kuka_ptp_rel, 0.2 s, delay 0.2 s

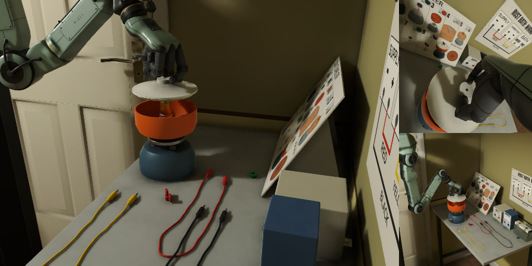R joints -20 -2 135 -23 -101 27, 487 85 241, 0 0 -100, 95 -31 1, 19, tips 23 30 128, 23 82 131, 8 54 76, -14 51 68. Torso joints 758. Base. Camera 900 -730 485, -34 86 -38, 93 36 -1

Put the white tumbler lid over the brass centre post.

PTP_REL {A1 0.14, A2 -0.41, A3 -0.28, A4 0.12, A5 0.67, A6 0.17}
GRIP(3.8)
SET_index({index_x 0.9, index_y -1.0, index_z -1.3})
SET_ring({ring_x 0.0, ring_y 1.0, ring_z 0.1})
